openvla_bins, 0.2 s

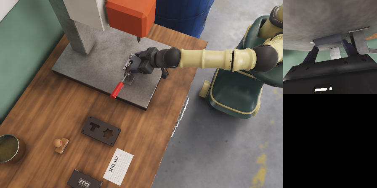R -32 -144 1038, -69 -2 72, -40 84 -36, 80. Camera 961, -1 -40 -92

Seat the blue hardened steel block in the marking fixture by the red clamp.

134 128 121 130 128 128 185
